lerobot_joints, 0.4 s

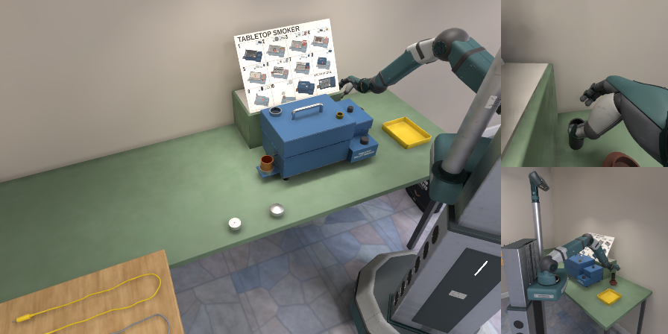R joints -46 65 78 -22 46, 559 576 113, 1 64 -77, 97 18 16, 53, tips 15 13 124, 23 81 125, 7 81 125. Torso joints 649. Base. Camera -875 424 960, 66 29 -69, 37 -93 -3
{"j1.pos": -46.5, "j2.pos": 64.6, "j3.pos": 78.3, "j4.pos": -22.1, "j5.pos": 46.5, "grip.pos": 55, "thumb_x.pos": 15.5, "thumb_y.pos": 13.0, "thumb_z.pos": 124.0, "index_x.pos": 23.3, "index_y.pos": 81.1, "index_z.pos": 125.4, "middle_x.pos": 6.7, "middle_y.pos": 81.4, "middle_z.pos": 125.5, "t1.pos": 649.5, "forward.pos": 0.0, "left.pos": 0.0, "turn_left.pos": 0.0}

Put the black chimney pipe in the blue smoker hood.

{"j1.pos": -46.6, "j2.pos": 67.9, "j3.pos": 75.5, "j4.pos": -23.5, "j5.pos": 47.0, "grip.pos": 56, "thumb_x.pos": 15.5, "thumb_y.pos": 12.8, "thumb_z.pos": 124.0, "index_x.pos": 23.3, "index_y.pos": 81.2, "index_z.pos": 125.4, "middle_x.pos": 6.7, "middle_y.pos": 81.5, "middle_z.pos": 125.4, "t1.pos": 649.6, "forward.pos": -0.1, "left.pos": 0.0, "turn_left.pos": 0.0}
